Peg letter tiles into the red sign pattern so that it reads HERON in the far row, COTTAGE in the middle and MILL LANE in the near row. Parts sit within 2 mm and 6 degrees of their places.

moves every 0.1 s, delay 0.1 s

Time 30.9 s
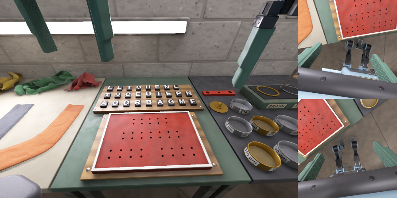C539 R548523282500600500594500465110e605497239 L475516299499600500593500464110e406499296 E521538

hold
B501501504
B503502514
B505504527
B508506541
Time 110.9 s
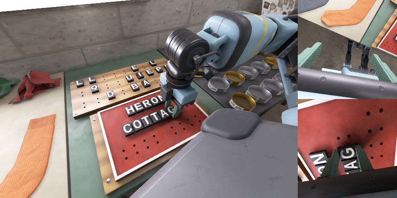C549 R522584312500600500545500411037e597529331 L428513242500600500579501562110e395495183 E462548

R500499500
R500497500
R500491500
R499486501
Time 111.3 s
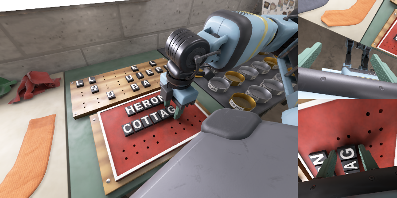C549 R522584312500600500545500411050e597529331 L428513242500600500579501562110e395495182 E462548

R497485505
R494489511e498491500
R489494520
R484498528
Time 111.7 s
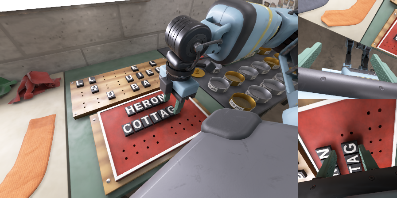C549 R521579314500600500545500411050e597526331 L428513242500600500579501562110e395495182 E462548

R479501537
R476501543
R475501545
R475500545e474497507
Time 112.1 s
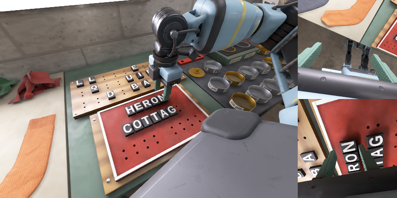C549 R512578329500600500545499411050e590526334 L428512242500600500579501562110e395495182 E462548

R475500546e474495506
R475500546
R475501545501500500500
R475501545
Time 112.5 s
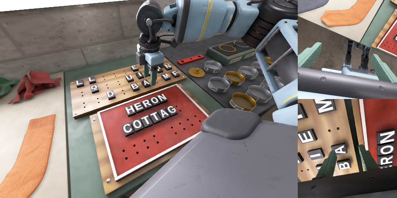C549 R501578348500600499545499411050e578525336 L428512242500600500579501562110e395495182 E462548

R475500546
R475500545501500500500
R477502540
R481504534
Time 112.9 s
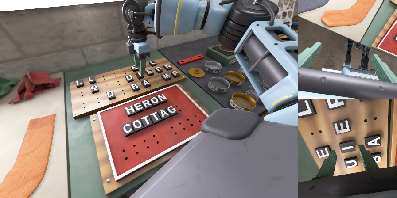C549 R490578367500600499545499411050e562526338 L428512242500600500579501562110e395495182 E462548

R486507525
R491508517
R495506509
R498501503501500500500
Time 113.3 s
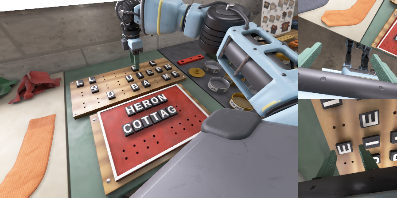C549 R484580377500600499545499411050e549529337 L428512242500600500579501562110e395495182 E462548

hold
hold
R500506500
R500512500
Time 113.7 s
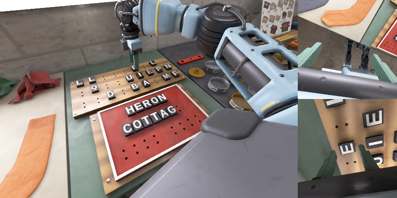C549 R483581379500600500545500411050e548529337 L428512242500600500579501562110e395495182 E462548

R500514500e501502500
R500511500
R500505500
R500503500500500500460
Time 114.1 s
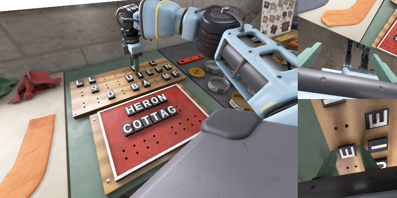C549 R483586379500600500545500411050e549530337 L428512242500600500579501562110e395495182 E462548

R500502500500500500460
R500502500500500500460
R500501500500500500490
R500501500500500500490
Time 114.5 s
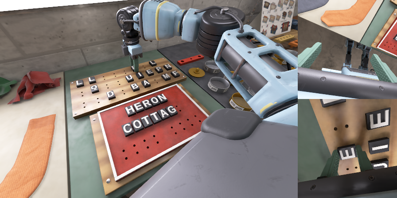C549 R483587379500600500545500411037e549530337 L428512242500600500579501562110e395495182 E462548

R500500500500500500490
R500498500
R500492500
R500485499
R503482495
R507482490
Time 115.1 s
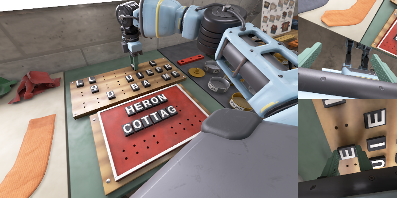C549 R483583378500600500545500411037e549529337 L428512242500600500579501562110e395495182 E462548

R513485482
R519488473
R524492465
R528495459
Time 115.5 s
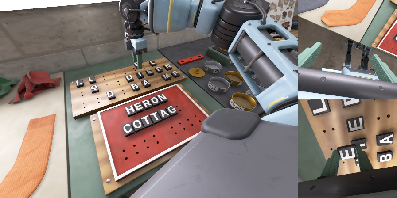C549 R490577369500600501545501411037e559525338 L428512242500600500579500562110e395495182 E462548

R530498456499500500500
R530499456e541497494
R530500457
R530499457
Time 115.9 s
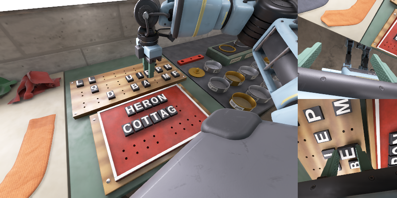C549 R501576354500600501545501411037e577524336 L428512242500600500579500562110e395495182 E462548

R530500456499500500500
R530500456
R530500457499500500500e530504489
R529500458e529503488
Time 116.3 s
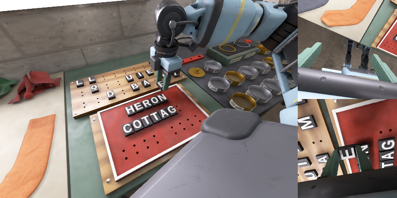C549 R516576333500600501545501411037e592526333 L428512242500600500579500562110e395495182 E462548

R526502461e525504489
R522505467e520506491
R516507476499500500500
R511509484
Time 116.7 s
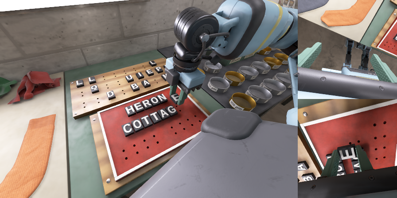C549 R526577319500600501545501411037e603528328 L428512242500600500579500562110e395495182 E462548

R506506492499500500500
hold
hold
hold
R500504501
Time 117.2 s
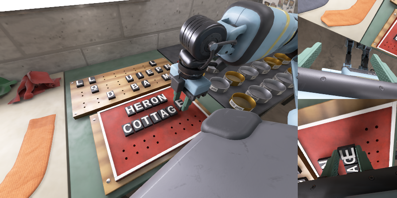C549 R529579315500600500545500411037e606530327 L428512242500600500579501562110e395495182 E462548

R500508502
R500509501
R500508500
R500508500
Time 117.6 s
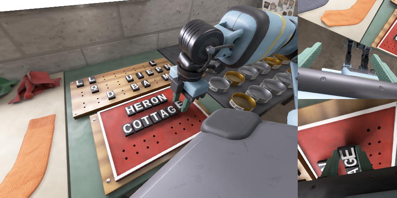C549 R529582315500600500545500411037e606531327 L428512242500600500579501562110e395495182 E462548

R500507500
R500505500
hold
hold
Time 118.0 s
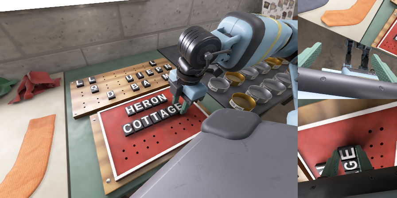C549 R529585316500600500545500411037e606532327 L428512242500600500579501562110e395495183 E462548

R501501500500500500513
R501500500
R500499500
R500497500
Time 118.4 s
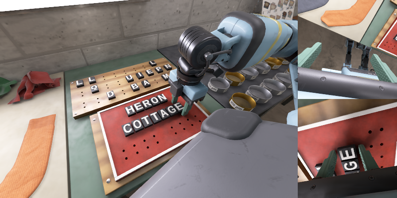C549 R530585316500600500545500411050e606532327 L428512242500600500579501562110e395495182 E462548

R500491500
R500486501
R498486506
R498489513
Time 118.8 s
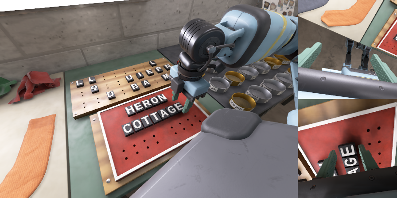C549 R530581316500600500545500411050e606531327 L428512242500600500579501562110e395495182 E462548

R497494523
R495498534e495498502
R493501544e492498504
R492501551e490497505
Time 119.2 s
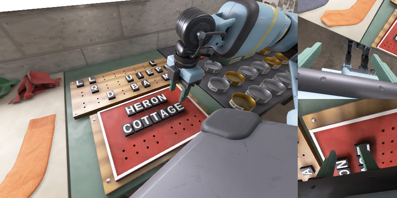C549 R528578325500600500545500411050e605530327 L428513242500600500579501562110e395495182 E462548

R492501554
R493500554
R493502548
R494504541
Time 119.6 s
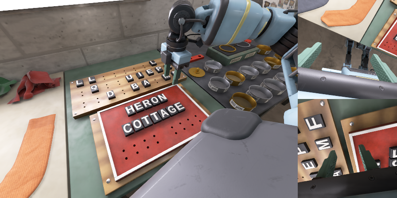C549 R524578350500600499545499411050e600529330 L428512242500600500579501562110e395495182 E462548

R496506530
R497508520501500500500
R498506510
hold
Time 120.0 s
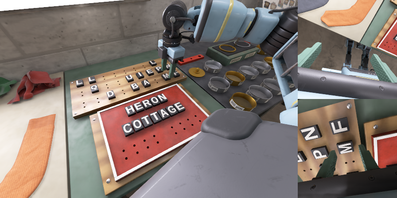C549 R522581361500600499545499411050e594529332 L428512242500600500579501562110e395495182 E462548

hold
hold
R500506500
R500511500
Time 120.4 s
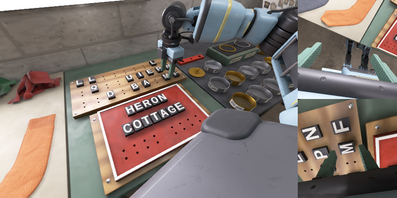C549 R522581361500600500545500411050e594529333 L428512242500600500579501562110e395495182 E462548

R500513500
R500510500
R500506500e499498500
R500503500500500500460
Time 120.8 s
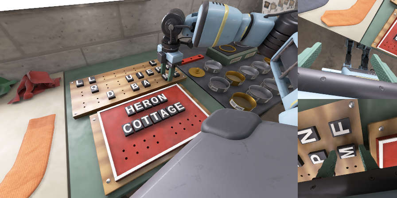C549 R522585362500600500545500411050e594531333 L428512242500600500579501562110e395495182 E462548

R500502500500500500460
R500502500500500500460
R501502499500500499490
R501502499500500499490
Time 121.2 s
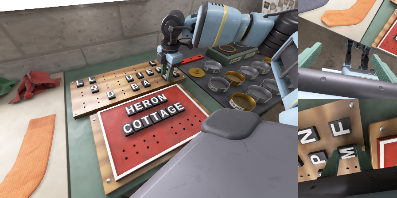C549 R522586362500600500545500411037e594531333 L428512242500600500579501562110e395495183 E462548

R501501499500500500490
R500499500
R500493500
R500486499
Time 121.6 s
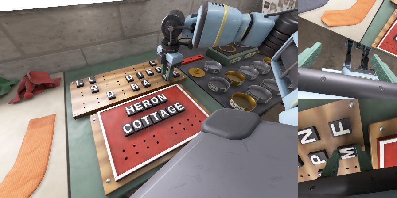C549 R522586362500600500545500411037e594531333 L428512242500600500579501562110e395495182 E462548

R498482494
R495482488
R490484478
R486487469
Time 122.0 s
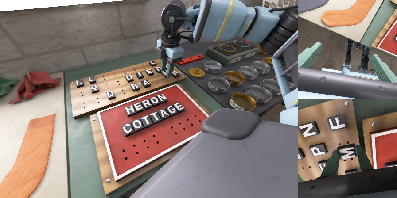C549 R520579358500600500545500411037e594529333 L428512242500600500579501562110e395495182 E462548

R483492459
R480496453e491491502
R478499450499500500500e486489503
R478500449
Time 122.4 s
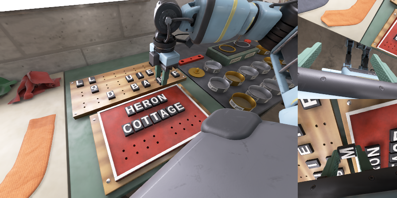C549 R513576340500600501545501411037e591526333 L428512242500600500579501562110e395495182 E462548

R479500450
R479499450
R479500450e469488504
R479500450e466486503
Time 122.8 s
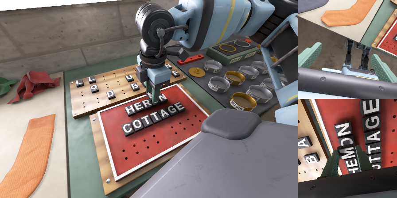C549 R505575321501600501545500411037e581522335 L428512242500600500579501562110e395495182 E462548

R479500450e461486501
R479500450e458487499
R479499450e454487496
R479499451e454487494
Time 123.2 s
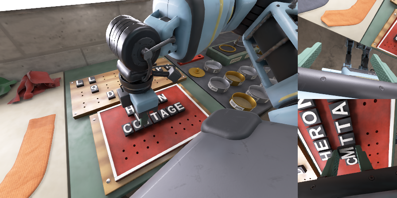C549 R495576296501600501545500411037e564516335 L428512242500600499579501562110e395495182 E462548

R481503456e456490492
R484506463e461494491
R488507473499500501500e472498493
R493508482e481499494
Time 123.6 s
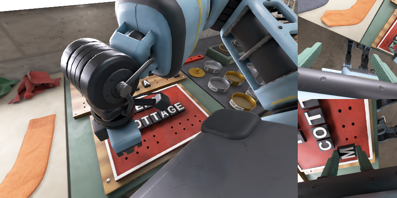C549 R488578279501600501545500411037e545511332 L428512242500600499579501562110e395495183 E462548

R497505491e490501497
hold
hold
R500500501
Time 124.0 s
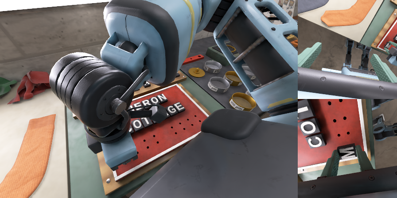C549 R487579275500600500545500411037e540511330 L428512242500600500579501562110e395495183 E462548

R500501500
R500504500
R500507501
R500508501
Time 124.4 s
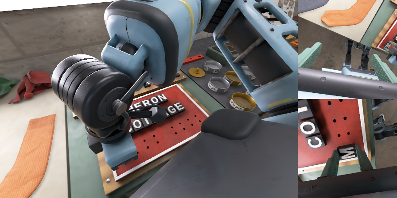C549 R487580275500600500545500411037e540512331 L428512242500600500579501562110e395495182 E462548

R500508500
R500508500
R501507500
R501505500
